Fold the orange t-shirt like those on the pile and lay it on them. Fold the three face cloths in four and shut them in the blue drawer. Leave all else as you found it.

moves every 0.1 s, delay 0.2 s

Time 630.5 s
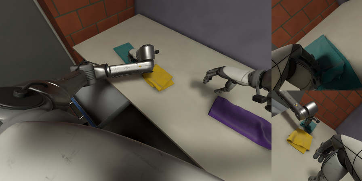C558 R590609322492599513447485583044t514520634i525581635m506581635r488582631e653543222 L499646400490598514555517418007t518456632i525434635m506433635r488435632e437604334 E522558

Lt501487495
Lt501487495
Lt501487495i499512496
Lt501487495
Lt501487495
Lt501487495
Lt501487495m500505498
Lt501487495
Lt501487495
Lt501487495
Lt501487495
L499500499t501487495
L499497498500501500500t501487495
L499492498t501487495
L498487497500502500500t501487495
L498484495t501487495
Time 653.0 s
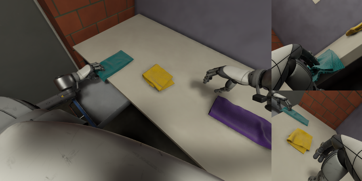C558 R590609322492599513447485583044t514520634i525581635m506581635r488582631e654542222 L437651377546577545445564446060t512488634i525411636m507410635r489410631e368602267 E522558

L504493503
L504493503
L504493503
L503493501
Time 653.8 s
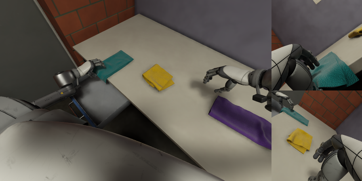C558 R590609322492599513447485583044t514520634i525581635m506581635r488582631e654542222 L439645379546577545445564446061t512488634i525411635m506410635r489410631e367600269 E522558

L501491500t500498500i500502500m500502500r500502500
L502492500t500497500i500502500m500501500r500504500
L502493501t500492499i500505500m500502500r500506500
L502495502t500499500i500501500m500501500r500501500
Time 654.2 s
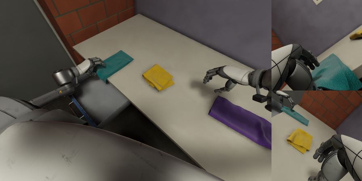C558 R590609322492599513447485583044t514520634i525581635m506581635r488582631e654542222 L440642380546577545445564446057t513485634i525413635m506412635r489413631e366598270 E522558

L503496502m500501500r500498500
hold
hold
hold
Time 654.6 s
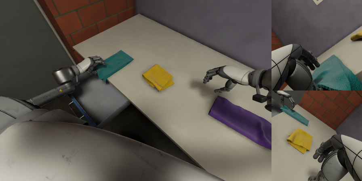C558 R590609322492599513447485583044t514520634i525581635m506581635r488582631e654542222 L441641381546577545445564446055t513484634i525414635m506413635r489413631e366597271 E522558

hold
L499500498t501497500i500503500m500503500r500503500
L498501497i500502500m500501500r500506500
L498502497t501490499i500505500m500503500
L498502497t500498500i500502500r500501500
L498502497t500497500i500504500m500505500r500503500
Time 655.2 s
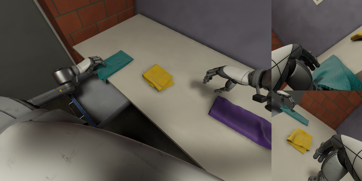C558 R590609322492599513447485583044t514520634i525581635m506581635r488582631e654542222 L440641380546577545445564446051t513482634i525416635m506414635r489417631e366597270 E522558

L497502497t500498500i500506500m500506500r500505500
L498501497i500504500m500509500
L498501496t501495500i500505500m500506500r500505500
L498502496t501493500i500504500m500505500r500505500
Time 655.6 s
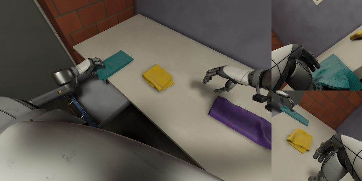C558 R590609322492599513447485583044t514520634i525581635m506581635r488582631e654542222 L439642379546577545445564446040t514477634i525422635m506420635r489421631e366598269 E522558

L498502497t501491500i500505500m500505500r500505500
L498501497t501491500i500504500m500505500r500505500
L498501497t500497500i500504500m500505500r500505500
L499501497t500498500i500504500m500505500r500505500
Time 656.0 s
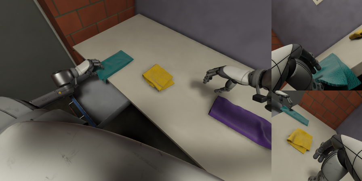C558 R590609322492599513447485583044t514520634i525581635m506581635r488582631e654542222 L438643378546577545445564446025t515469634i525427635m506428635r489427631e366598268 E522558

Lt500498500i500504500m500505500r500505500
Li500504500
L500499499t500497500i500504500m500504500r500504500
Lt500497500i500505500m500505500r500505500
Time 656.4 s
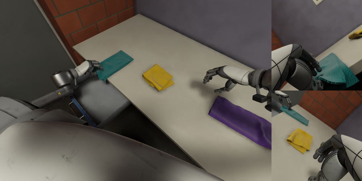C558 R590609322492599513447485583044t514520634i525581635m506581635r488582631e654542222 L438644378546577545445564446016t516466634i525432635m506434635r489434631e366598268 E522558

Lt501497500i500505500r500504500
Lt501497500i500504500
Lt500496499i500502499m500502499r500502500
Lt501488496i499506497m500504498r500505500
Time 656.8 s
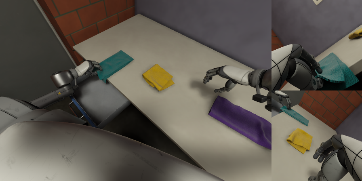C558 R590609322492599513447485583044t514520634i525581635m506581635r488582631e654542222 L438644378546577545445564446007t516462634i525438635m506439635r489439631e366598268 E522558

Lt502482493i498510496m500506497r500505500
Lt501483494m500506498
Lt501483494
Lt501484494
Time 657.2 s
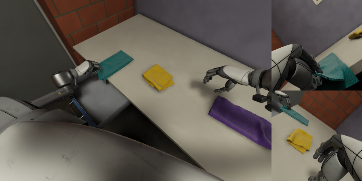C558 R590609322492599513447485583044t514520634i525581635m506581635r488582631e654542222 L438644378546577545445564446000t517458633i524441634m506441634r489443632e366598268 E522558

Lt501483493i499510496r500501500
Lt501483493m500506497
Lt501483493r500501500
Lt501484493
Lt501484493
Lt501484494m499506498
Lt501489496i499507498m499503499r500497500
L500498500t500498500i500501500m500499500r500494500
L501497500t499508501i500494500m500492500r500489500
L502496501t499505501i500497500m500496500r500494500
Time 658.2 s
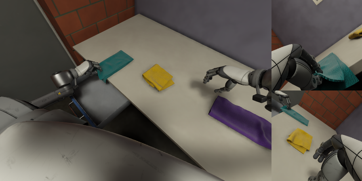C558 R590609322492599513447485583044t514520634i525581635m506581635r488582631e654542222 L438644378546577545445564446000t517457633i525440635m506441635r489442631e366598268 E522558

L503496501t499508501i500494500m500494500r500494500
L502496501t499503501i500498501m500498501r500498500
L502496501t499505500i500495500m500495500r500495500
L502496502t500502500i500499500m500498500r500498500
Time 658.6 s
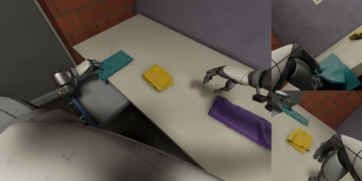C558 R590609322492599513447485583044t514520634i525581635m506581635r488582631e654542222 L439643379546577545445564446014t516465634i525434635m506434635r489434631e365598269 E522558

L502497502t499504500i500496500m500496500r500495500
L502497501t500501500i500499500m500499500r500499500
L498497497t499504500i500495500m500496500r500496500
L494497493t500501500i500499500m500499500r500499500
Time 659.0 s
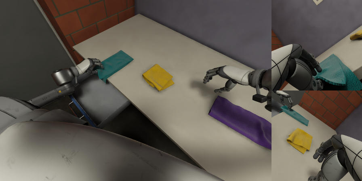C558 R590609322492599513447485583044t514520634i525581635m506581635r488582631e654542222 L439642379546577545445564446021t515468634i525431635m506431635r489430631e366597270 E522558

L491498489t499504500i500496500m500496500r500496500
L489499488t500501500i500499500m500499500r500499500
L490498489t499505500i500495500m500495500r500496500
L492499491t500501500i500499500m500499500r500499500
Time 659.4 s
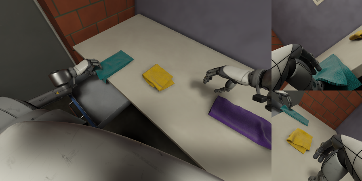C558 R590609322492599513447485583044t514520634i525581635m506581635r488582631e654542222 L436641376546577545445564446027t515471634i525428635m506427635r489427631e364596266 E522558

L494502493t499504500i500496500m500496500r500496500
L496506495t500501500i500499500m500499500r500499500
L497511496t499504500i500496500m500496500r500496500
L498514497t500501500i500499500m500499500r500499500
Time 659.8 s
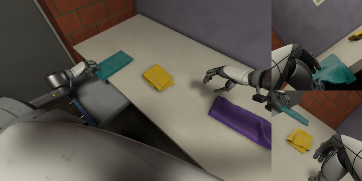C558 R590609322492599513447485583044t514520634i525581635m506581635r488582631e654542222 L433642373546577545445564446034t514474634i525424635m506424635r489424631e363595263 E522558

L499513499t499504500i500496500m500496500r500496500
L500511499t499506500i500494500m500494500r500494500
L500510500t498510500i500491500m500491500r500490500
L500509500t499509500i500492500m500492500r500491500
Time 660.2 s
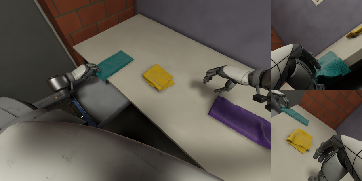C558 R590609322492599513447485583044t514520634i525581635m506581635r488582631e654542222 L433648373546577545445564446042t514478634i525420635m506420635r489419632e365598262 E522558

L501507501
L501504501
L502502502i500499500m500499500
L503501503
